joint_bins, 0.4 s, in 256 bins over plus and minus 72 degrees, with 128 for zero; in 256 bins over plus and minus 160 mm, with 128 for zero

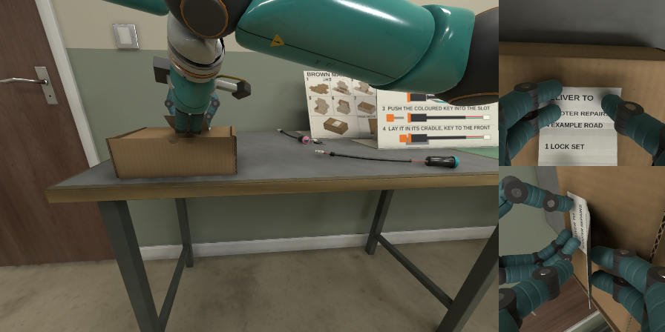R joints 96 33 -66 117 -164 86 87, 555 90 918, 82 33 -48, -50 -1 -87, 14, tips 0 -16 146, 12 15 147, -12 15 146. L joints 117 40 -76 59 -86 93 -44, 637 94 897, 1 0 -100, 1 -100 0, 33, tips 0 25 145, 12 -24 146, -12 -25 146. Torso joints 380. Base. Head -4 20. Camera 187 -6 944, 94 -6 -34, -7 -100 0

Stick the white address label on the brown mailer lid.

129 128 125 135 127 134 133 28 128 128 128 128 128 128 128 128 128 128 128 128 128 128 128 128 76 128 129 127 128 127 128 128 128 128 129 128 128 128 128 128
